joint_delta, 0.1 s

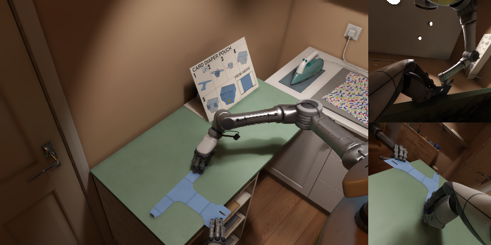R joints 66 46 -67 86 111 -53 -51, 666 -90 18, 0 11 -99, -2 99 11, 14, tips 16 36 134, 25 66 135, 6 67 135, -11 65 131. L joints -14 10 -6 102 147 -60 -126, 445 66 2, 66 -75 4, 6 0 -100, 0, tips 17 -43 134, 25 -55 136, 7 -56 135, -11 -54 131. Torso joints 678. Base. Camera 102 609 1190, 50 -50 -71, -71 -70 0

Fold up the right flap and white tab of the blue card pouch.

R493501508498508502491502t500498501i500501500m500500499r500502500 L500500500498500500501501t499480492i497512495m500503499r500507497 B500500500
